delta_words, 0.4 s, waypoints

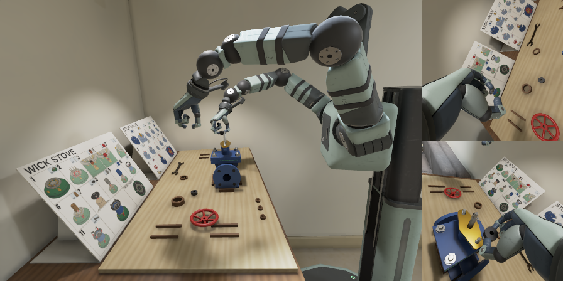R 35 202 911, 15 94 -31, -90 0 -44, 12, tips 14 22 91, 14 55 92, 5 38 53, -8 36 47. L -76 119 639, 1 100 0, 87 -1 -50, 11, tips 14 -22 91, 14 -57 92, 5 -36 62, -8 -34 55. Base. Camera 417, -2 24 97, 100 6 0

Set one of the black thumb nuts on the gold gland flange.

R right 4 down 2 near 2 close 12t500505498i501492497m500500500r500500500 L right 0 tipaway 0 open 1t500501500i500500500m500500500r500500500 B500500500
